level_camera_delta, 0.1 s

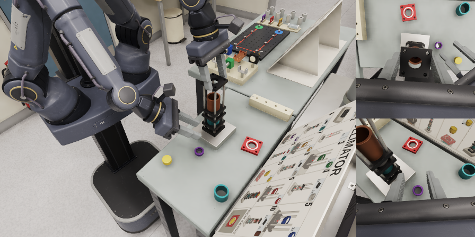R 1 509 444, 77 64 3, 4 0 -100, 38. L 65 400 523, 18 97 -17, -69 0 -72, 53. Base. Camera 630, -7 72 69, 100 9 0

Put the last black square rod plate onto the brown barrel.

R500500500 L501504500500500500490 B500500500
